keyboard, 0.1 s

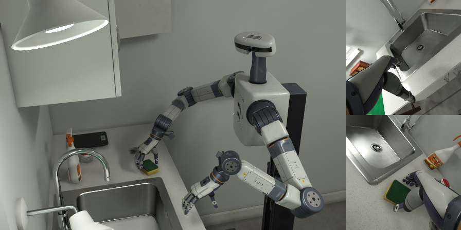R -141 1040 1684, 0 100 0, -83 0 -56, 77, tips 15 2 125, 21 94 126, 4 94 125, -12 94 122, -27 95 107. L 88 939 1214, 0 100 0, 100 0 9, 96, tips 15 12 123, 21 -106 124, 4 -106 125, -13 -107 122, -28 -104 102. Base. Camera 1077, -1 42 91, 100 2 0

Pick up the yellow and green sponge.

R> f3 s1 x12 thumb 0 7 0 index 0 -3 0 middle 0 -2 0
